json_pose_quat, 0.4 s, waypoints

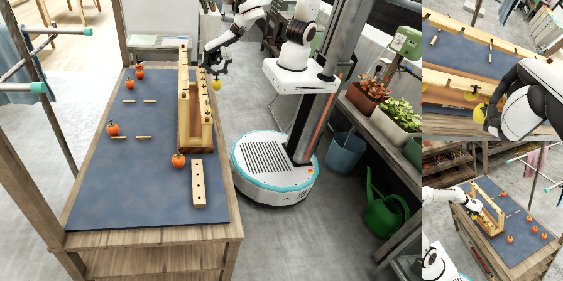R 515 205 993, -4 13 -99, 92 -38 -9, 0, tips 24 55 155, 26 75 157, 9 64 89, -15 61 80, -31 59 72. Base. Camera 715 1221 1484, -15 -75 -64, -99 15 6
{"arm": {"position": [0.515, 0.205, 0.993], "rotation": [0.067, -0.832, -0.551, -0.018], "gripper": 0.000, "thumb": [0.024, 0.055, 0.155], "index": [0.026, 0.075, 0.157], "middle": [0.009, 0.064, 0.089], "ring": [-0.015, 0.061, 0.080], "little": [-0.031, 0.059, 0.072]}, "base": [0.000, 0.000, 0.000]}

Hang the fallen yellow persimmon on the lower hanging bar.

{"arm": {"position": [0.529, 0.289, 0.979], "rotation": [0.038, -0.778, -0.626, -0.028], "thumb": [0.025, 0.061, 0.152], "index": [0.027, 0.070, 0.154], "little": [-0.030, 0.059, 0.072]}}
